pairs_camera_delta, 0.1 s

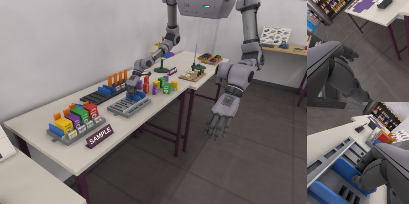R -139 -43 1344, -10 92 38, -43 31 -85, 0, tips 15 40 123, 21 54 125, 5 52 126, -12 43 55, -28 40 51. L 240 99 766, -4 88 47, 66 -33 67, 96, tips 15 12 123, 26 -105 124, 5 -106 125, -16 -106 122, -40 -102 103. Base. Camera 660, 4 -88 -47

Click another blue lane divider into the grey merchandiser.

R: position x=+0 y=+0 z=+0 rotation rx=+0.1 ry=+0.0 rz=-0.1 grip=+1 thumb thumb_x=+3 thumb_y=+25 thumb_z=-12 index index_x=-1 index_y=-17 index_z=-7 middle middle_x=+0 middle_y=-16 middle_z=-9 ring ring_x=+0 ring_y=-1 ring_z=+1 little little_x=+0 little_y=+0 little_z=+0 | L: position x=+0 y=+0 z=+0
